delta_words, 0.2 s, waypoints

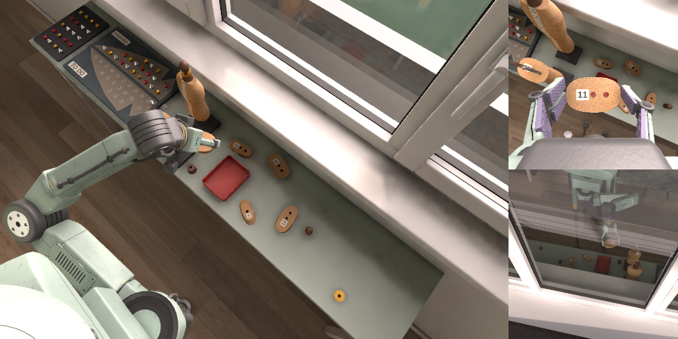R -158 716 400, 16 88 45, 94 0 -33, 89. Base. Camera 1006, -2 92 40, 100 2 0

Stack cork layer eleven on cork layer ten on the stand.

R left 42 up 25 away 35 cw 11 close 4
